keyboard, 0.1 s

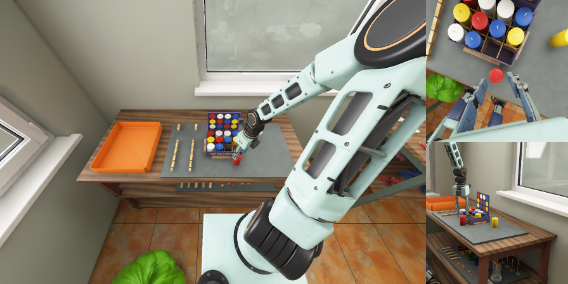R 141 615 414, -9 99 11, 79 0 61, 55. Base. Head 0 52. Camera 736, 0 78 62, 100 0 0

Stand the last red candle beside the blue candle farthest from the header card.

> a1 f4 s1
